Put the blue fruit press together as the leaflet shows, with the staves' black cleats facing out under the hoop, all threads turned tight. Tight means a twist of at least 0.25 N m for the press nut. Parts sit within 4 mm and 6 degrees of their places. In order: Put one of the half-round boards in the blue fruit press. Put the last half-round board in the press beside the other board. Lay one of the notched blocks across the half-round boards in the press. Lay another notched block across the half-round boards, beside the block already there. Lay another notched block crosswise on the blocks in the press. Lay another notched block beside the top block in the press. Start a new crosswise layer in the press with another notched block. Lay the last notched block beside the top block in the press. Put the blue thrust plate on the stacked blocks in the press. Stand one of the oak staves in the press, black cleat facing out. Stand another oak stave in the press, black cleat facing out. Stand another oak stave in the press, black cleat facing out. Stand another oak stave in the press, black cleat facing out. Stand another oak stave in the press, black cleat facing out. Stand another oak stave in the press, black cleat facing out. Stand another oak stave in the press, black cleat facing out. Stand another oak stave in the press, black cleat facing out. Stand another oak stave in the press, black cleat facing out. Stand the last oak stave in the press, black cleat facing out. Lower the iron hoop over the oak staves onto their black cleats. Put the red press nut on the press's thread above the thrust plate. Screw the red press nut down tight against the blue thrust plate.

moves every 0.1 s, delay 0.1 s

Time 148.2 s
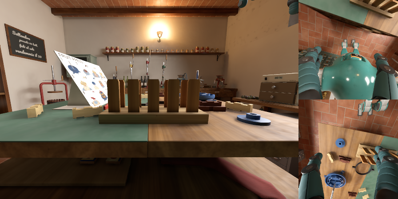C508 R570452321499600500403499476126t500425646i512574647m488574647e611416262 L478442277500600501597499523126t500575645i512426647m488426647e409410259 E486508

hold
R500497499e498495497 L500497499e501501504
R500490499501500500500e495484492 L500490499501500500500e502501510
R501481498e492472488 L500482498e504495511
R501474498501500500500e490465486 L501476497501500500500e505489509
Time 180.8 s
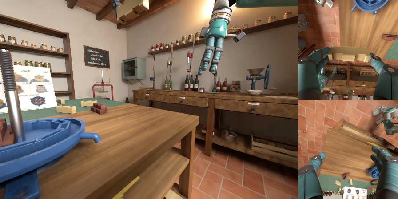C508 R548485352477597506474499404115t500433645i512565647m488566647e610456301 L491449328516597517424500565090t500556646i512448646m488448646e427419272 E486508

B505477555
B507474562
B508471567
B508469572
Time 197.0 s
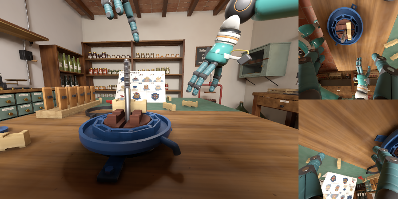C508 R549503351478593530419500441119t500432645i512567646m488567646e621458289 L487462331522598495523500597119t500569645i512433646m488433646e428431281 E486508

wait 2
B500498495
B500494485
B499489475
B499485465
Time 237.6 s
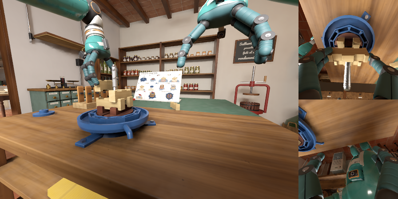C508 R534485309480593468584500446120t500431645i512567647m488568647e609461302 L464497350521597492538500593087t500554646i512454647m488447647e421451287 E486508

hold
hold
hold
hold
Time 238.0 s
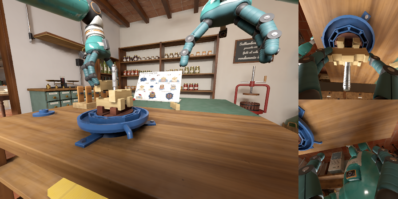C508 R535485309481593468585500448120t500431645i512567647m488568647e609461301 L464497350521597492537500593087t500554646i512454647m488447647e421451287 E486508

L503503499501503503500
L505506497502505505500
L504508498
L501509499501501502500
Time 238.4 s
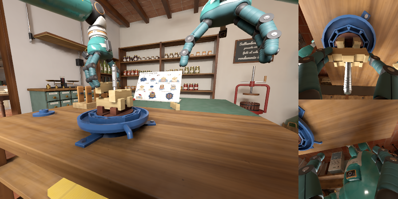C508 R535485309481593468585500448120t500431645i512567647m488568647e609461301 L466500349516598493542500591087t500554646i512454647m488447647e422451287 E486508

L500510500
L500509500500500500500
L500508500
L499507500
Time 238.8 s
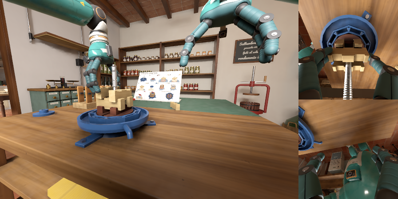C508 R535485309481593468585500448120t500431645i512567647m488568647e609461301 L466503349516599493542500591087t500554646i512454647m488447647e421453287 E486508

L499505500
L500502500
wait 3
Lt500492500i500502500m500509500
L500499500t500501500i500499500m500501500
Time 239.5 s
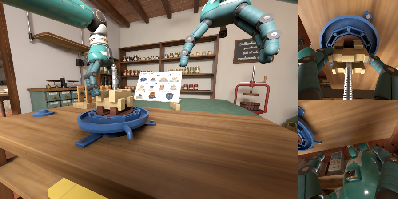C508 R535485309481593468585500448120t500431645i512567647m488568647e609461301 L465505349516599493542500591086t500554646i512455647m488447647e421454287 E486508

Lt500502500i500498500m500499500
Lt500503500i500497500m500498500
L500498500t500503500i500495500m500496500
L500496500t500507500i500487500m500492500
L500489500t500512500i500480500m500485500
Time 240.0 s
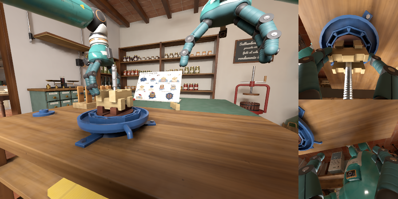C508 R535485309481593468585500448120t500431645i512567647m488568647e609461301 L465504349516599493542500591092t500557646i512452647m488444647e421453287 E486508

L496483500500498500500m500490500
L479484498499490499500m500495500
L459489496499480498500
L443496494500472498500
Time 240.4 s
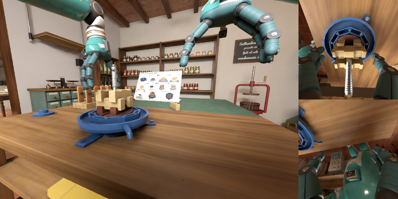C508 R535485309481593468585500448120t500431645i512567647m488568647e609461301 L462498349517598494536500593119t500569645i512433647m488432647e418451286 E486508

L435503493500468497500t500499500
L431506493499466497500
L432506493500466497500
L433507493501466498500
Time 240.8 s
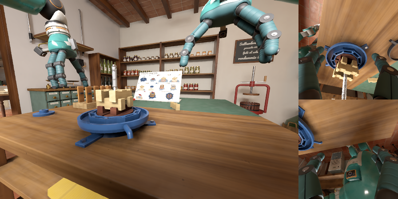C508 R535485309481593468585500448120t500431645i512567647m488568647e609461301 L435498347522597502490500600119t500569645i512433647m488432647e397451275 E486508

L432508493501466498500e468499468
L431507493501466498500
L433506493501466498500
L436507493502468498500
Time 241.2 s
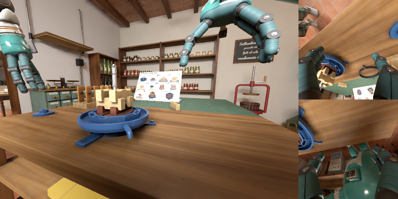C508 R535485309481593468585500448120t500431645i512567647m488568647e609461301 L405501344521596516442500581119t500568645i512432647m488432647e383451261 E486508

L440507494502470499500
L450505495502474499500
L460504497501479500500
L472503498501486500500
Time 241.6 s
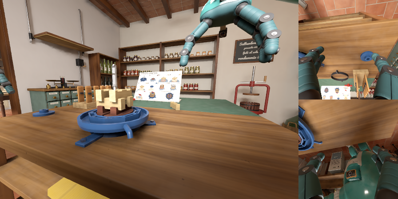C508 R535485309481593468585500448120t500431645i512567647m488568647e609461301 L379504342515595527412500548119t500568645i512432647m488432647e376453251 E486508

L482502499501491500500
L491501499
hold
hold
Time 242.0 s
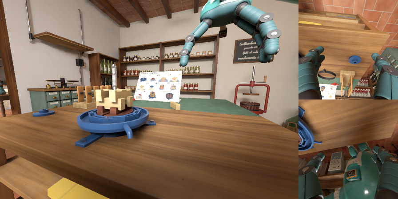C508 R535485309481593468585500448120t500431645i512567647m488568647e609461301 L370505341511595530406500534119t500568645i512432647m488432647e375454250 E486508

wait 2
B500500501
B503504510
B510511525
L497501500500499500500 B517519542
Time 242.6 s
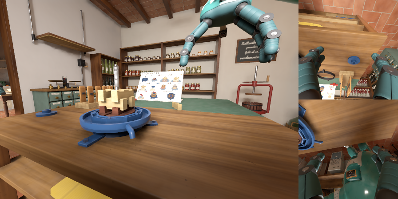C508 R535485309480593468585500448120t500431645i512567647m488568647e610461300 L370504341510595530406500534119t500568645i512432647m488432647e375454251 E486508

B522525555
L498502501 B524529563
B524530564
B523529561
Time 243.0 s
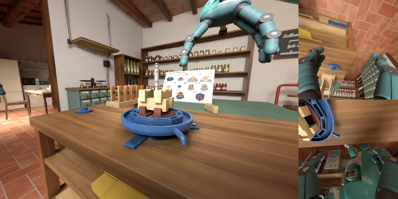C508 R535485309481593468585500448120t500431645i512567647m488568647e614461297 L370505341510595530406500533119t500568645i512432647m488432647e378453251 E486508

B520524552
B514517537
R502500499500500500500 B508508520
hold
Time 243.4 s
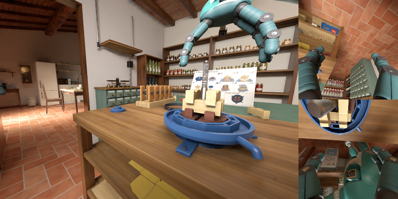C508 R535485309481593468585499448120t500431645i512567647m488568647e611461300 L370505341511595530406500533119t500568645i512432647m488432647e376453250 E486508

hold
R502500500
hold
hold
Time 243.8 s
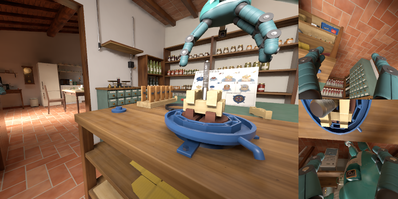C508 R535485309481593468585499448120t500431645i512567647m488568647e609461302 L370505341510595530406500533119t500568645i512432647m488432647e375453250 E486508

hold
hold
R507502503501496500500 L505497496500497500500t500496500i500503500m500504500
R515504507502490499500e505495495 L511494491501493500500t500495500i500504500m500505500
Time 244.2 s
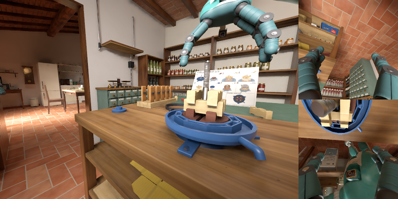C508 R535485309481593468586499449120t500431645i512567647m488568647e609461302 L370505341510595530405500533119t500568645i512433647m488432647e375453250 E486508

R526506511506483497500e511486489 L519488484501487500500m500505500
R536509515512477496500e515486483 L527484478501481500500t500497500i500504500m500504500
R545512519519472495500e523489475 L535480472502476500500t500500501i500501500m500501500
R551513524523469496500 L540476469502473500500t500495502i500505501m500505501
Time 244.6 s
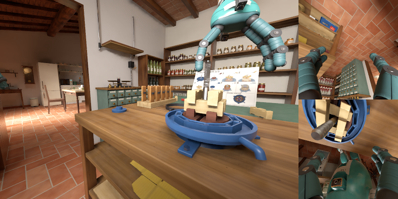C508 R548488315493597477597500474120t500431645i512567647m488568647e614457297 L380499333503594533401499510108t500563646i512438647m488438647e372449241 E486508

R552514529518468499500 L539477470502474500500t500501500i500500499m500501500
R551516532511468500500 L535481473502476500500t500494501i500505501m500506501
R550516536505470500500 L528485479501480500500t500501498i500499499m500499499
R548516538502471500500 L522488484501485500500t500496500i500503500m500503500
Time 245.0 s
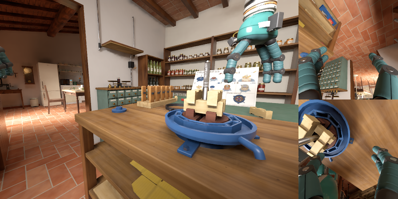C508 R571495328500600499598501521120t500431645i512567647m488568647e625453282 L395490321490593536404500474102t500560647i512440647m488442647e370444232 E486508

R547518539500470500500 L516492489500490500500t500502499i500498499m500497499
R547518539500471499500 L510494492500493500500
R547519539498471498500
R546519540496471496500 L501499499
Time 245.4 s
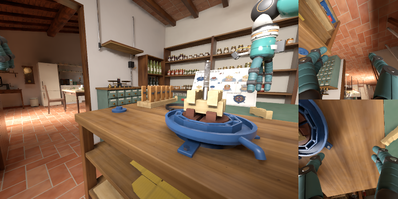C508 R592502346500600499580500560120t500431645i512567647m488568647e626455280 L401486316484592535408500460104t500561646i512440647m488440647e371442232 E486508

R544519540492472490500e479520534 Lt500501500
R542519540489472485500
R537518536490474483500
R533517532492476484500
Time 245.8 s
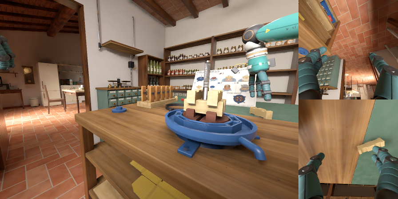C508 R612511362517598490549500587120t500431645i512567647m488568647e618464294 L401486316484592535408500460106t500562646i512439646m488440646e371442232 E486508

R530514527495480487500
R524512521498484492500
R516510516500488495500
R510507511500492498500
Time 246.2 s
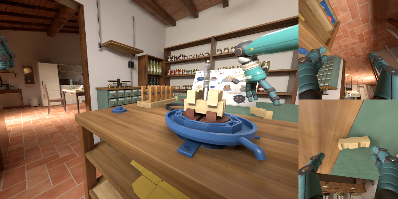C508 R625517373535593491524500597120t500431645i512567647m488568647e608468303 L401486316484593535408500460106t500562646i512439646m488440646e371442232 E486508

R504503505
R501501502
R500501501501499500500
hold
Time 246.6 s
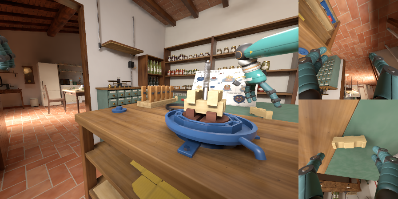C508 R627518375536593493519500598120t500431645i512567647m488568647e606469305 L401486316484593535408500460106t500562646i512439646m488440646e371442232 E486508

hold
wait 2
R498503501500500499500t500506500i500495500m500495500
R496508503
R497514502i500495500m500495500
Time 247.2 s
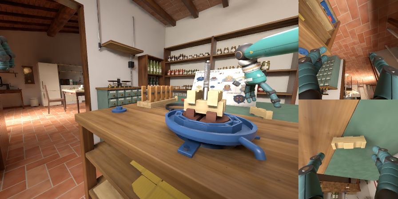C508 R627518375537593494518499598118t500432645i512566647m488567647e607469304 L401486316484593535408500460106t500562646i512439646m488440646e371442232 E486508

R499516501t500503500i500495500m500495500
R500516500i500495500m500495500
R500514500t500502500i500495500m500495500
R500509500t500503500i500495500m500495500
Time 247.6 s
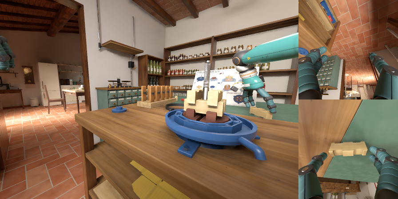C508 R626525376537593494518500598105t500438645i512560647m488560647e606472305 L401486316484593535408500460106t500562646i512439646m488440646e371442232 E486508

R500506500t500503500i500495500m500495500
R500503500t500504500i500495500m500495500
Rt500504500i500495500m500495500
Rt500504500i500495500m500495500
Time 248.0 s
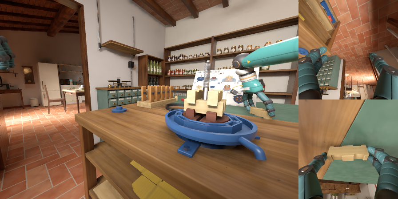C508 R626528376537593494518499598096t500441645i512554647m488554647e606473305 L401486316484593535408500460106t500562646i512439646m488440646e371442232 E486508

R500500500t500500501i500499500m500499500
Rt500506501i500495501m500495501
Rt500513501i500491501m500491501
Rt500518500i500487500m500487500
R500501500
R500500500t500518500i500486500m500485500
R499493499i500486500
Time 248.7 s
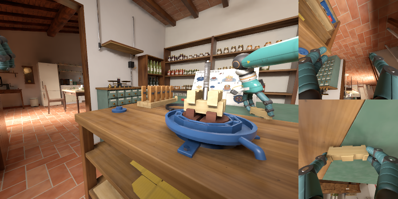C508 R626528376537593494518499598091t500444646i512552647m488552647e606473305 L401486316484593535408500460106t500562646i512439646m488440646e371442232 E486508

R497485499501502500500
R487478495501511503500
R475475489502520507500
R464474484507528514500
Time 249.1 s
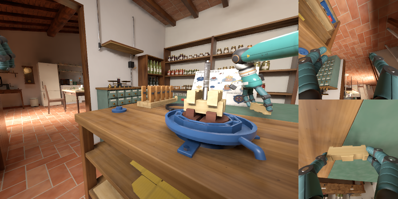C508 R622521374533594491529499596091t500444646i512552647m488552647e606471305 L401486316484593535408500460106t500562646i512439646m488440646e371442232 E486508

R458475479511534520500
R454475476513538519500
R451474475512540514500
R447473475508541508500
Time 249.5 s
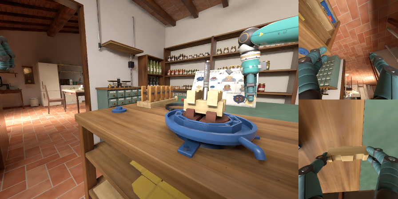C508 R602510365505600497573498569091t500444646i512552647m488552647e615466297 L401486316484593535408500460106t500562646i512439646m488440646e371442232 E486508

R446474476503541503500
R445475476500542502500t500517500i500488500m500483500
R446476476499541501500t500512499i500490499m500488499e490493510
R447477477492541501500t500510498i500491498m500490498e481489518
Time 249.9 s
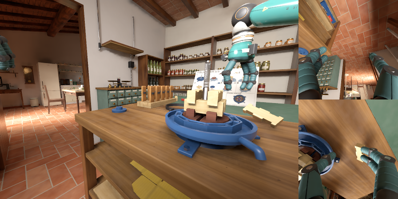C508 R579498354500600500599500514060t500461646i512538647m488538647e618462293 L401486316484593535408500460106t500562646i512439646m488440646e371442232 E486508

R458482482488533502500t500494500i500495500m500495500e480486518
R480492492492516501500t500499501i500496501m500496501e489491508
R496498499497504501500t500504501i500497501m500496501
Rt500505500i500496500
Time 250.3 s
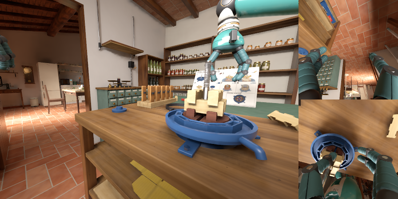C508 R566492348498599489597500478051t500462646i512531647m488530647e612458299 L401486316485592535408500460106t500562646i512439646m488440646e371442232 E486508

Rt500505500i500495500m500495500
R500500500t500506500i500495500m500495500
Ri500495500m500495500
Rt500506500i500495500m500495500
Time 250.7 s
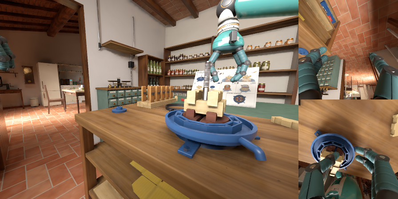C508 R566493348497599488597500478038t500470646i512525647m488525647e612458299 L401486316485593535408500460106t500562646i512439646m488440646e371442232 E486508

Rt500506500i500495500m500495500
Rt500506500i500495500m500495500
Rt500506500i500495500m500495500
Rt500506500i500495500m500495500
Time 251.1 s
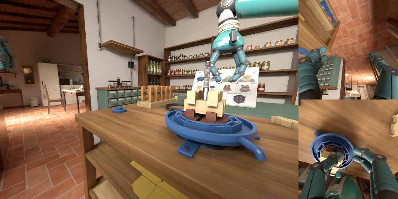C508 R566493348497599488597501478025t500477646i512520647m488519647e612458299 L401486316484593535408500460106t500562646i512439646m488440646e371442232 E486508

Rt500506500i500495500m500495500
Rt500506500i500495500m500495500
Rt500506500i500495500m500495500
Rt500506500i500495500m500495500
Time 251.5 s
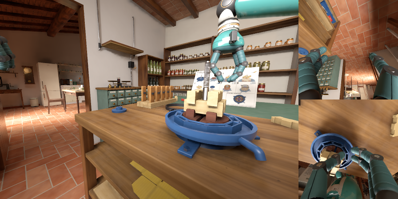C508 R566493348497599488597501478013t500484646i512514647m488514647e612458299 L401486316484593535408500460106t500562646i512439646m488440646e371442232 E486508

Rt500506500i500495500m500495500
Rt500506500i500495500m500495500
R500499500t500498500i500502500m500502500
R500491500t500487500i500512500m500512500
